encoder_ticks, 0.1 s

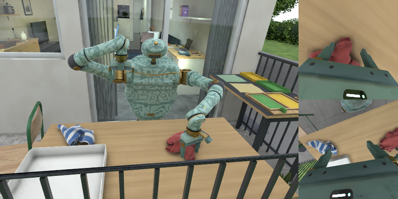R joints 141 47 -75 120 -103 142 -153, 364 -193 1097, 0 0 -100, 0 100 0, 110. L joints 115 24 -111 70 131 -92 96, 643 170 820, 0 0 -100, 43 -90 0, 81. Torso joints 176. Base. Camera 1360 -95 1461, -90 6 -43, 4 100 4
3648,2587,1193,3409,871,3668,313,110,3361,2316,789,2841,3539,1001,3140,81,176,0,0,2048

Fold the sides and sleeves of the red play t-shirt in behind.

3648,2587,1193,3409,871,3668,313,110,3341,2316,788,2839,3518,1020,3133,81,176,0,0,2048
